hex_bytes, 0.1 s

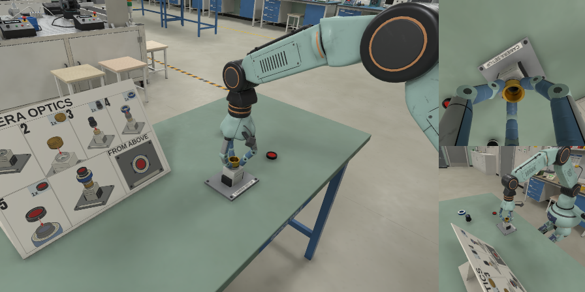R 67 467 653, 0 100 0, -97 0 24, 29, tips 0 -20 147, 22 10 146, -20 11 146. Base. Camera 551, 3 54 84, 100 -5 0

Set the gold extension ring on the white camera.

8047FA7FD80E810A9FE63800800800800800800800800800800800800
